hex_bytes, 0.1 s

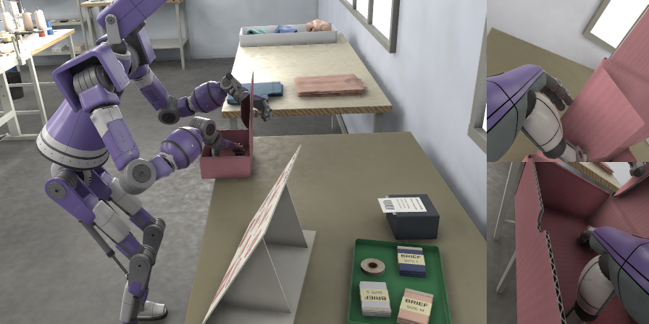R -111 782 1626, 2 100 1, 61 -3 79, 96, tips 15 -37 105, 21 130 107, 4 130 108, -13 131 104. L 13 636 1735, -5 43 -90, -100 0 6, 65, tips 14 0 123, 23 -79 126, 6 -80 126, -10 -40 65. Base. Camera 1579, -2 43 90, 100 5 0

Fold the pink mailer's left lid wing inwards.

80080080080080080000080C80080D8008008008008008008008008007F380F7EF8008008004DE8037E9802800800800800800800800800800800800800
